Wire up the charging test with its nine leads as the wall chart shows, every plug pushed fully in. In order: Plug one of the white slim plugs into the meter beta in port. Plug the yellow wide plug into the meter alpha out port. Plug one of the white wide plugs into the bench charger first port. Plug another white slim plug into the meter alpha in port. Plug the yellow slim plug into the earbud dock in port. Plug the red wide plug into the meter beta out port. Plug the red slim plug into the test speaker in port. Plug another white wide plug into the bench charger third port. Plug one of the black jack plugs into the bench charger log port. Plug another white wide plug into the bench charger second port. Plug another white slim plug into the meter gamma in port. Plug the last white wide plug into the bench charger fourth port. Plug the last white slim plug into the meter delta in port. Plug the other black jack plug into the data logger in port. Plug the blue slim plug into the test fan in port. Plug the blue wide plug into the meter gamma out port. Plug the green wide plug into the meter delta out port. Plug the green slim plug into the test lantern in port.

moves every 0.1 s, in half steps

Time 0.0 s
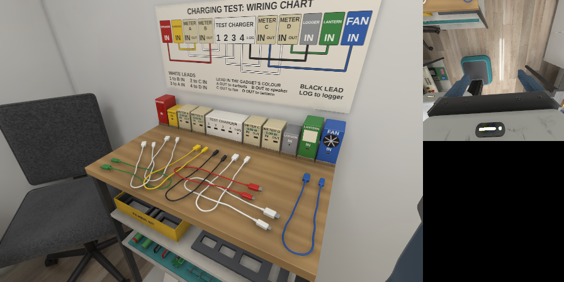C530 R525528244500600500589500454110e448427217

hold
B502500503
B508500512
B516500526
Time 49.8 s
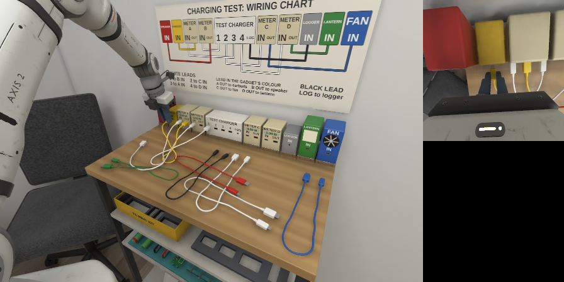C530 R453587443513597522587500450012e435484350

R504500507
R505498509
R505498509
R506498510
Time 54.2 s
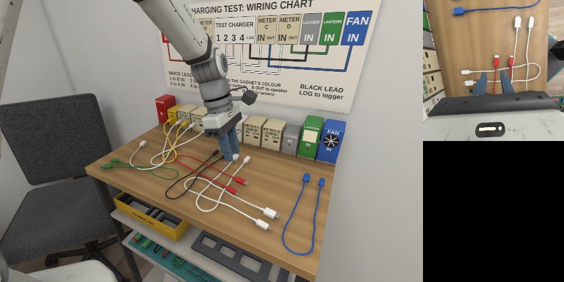C530 R511580364521597486445500416030e456463316

R532516457500526500500
R519526477500516500500
R506526491
R502520499
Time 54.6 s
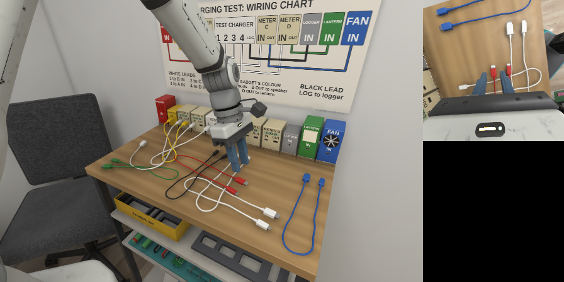C530 R514585359519597484437500422030e460464316

hold
hold
R500500500
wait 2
R498514501
R498528501
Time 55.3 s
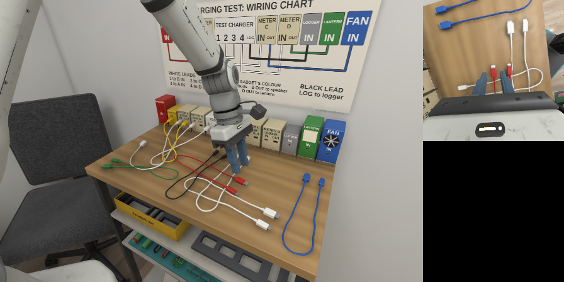C530 R514586360520597484437500422030e461465317

R497536502
R495536503
R495532503500502500500
R497528502
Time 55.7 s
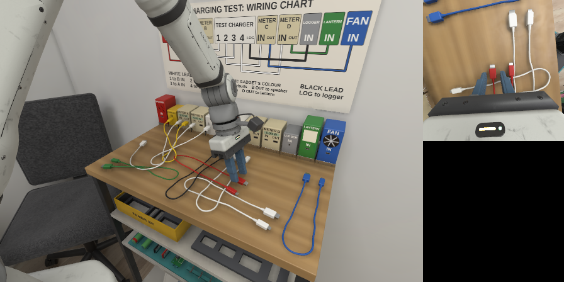C530 R513594360519597484437500422030e463468321

R500520500
R500514500
R501508502
R500504500
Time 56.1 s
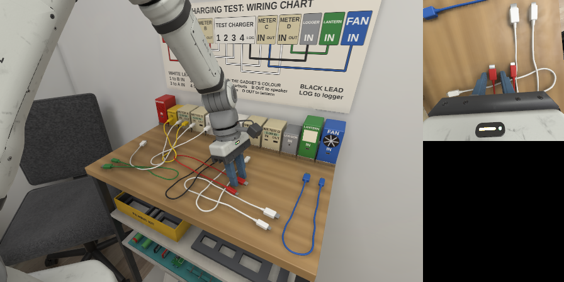C530 R513597360519597484436500423030e465470323

R500504500
hold
hold
R500504500500500500470
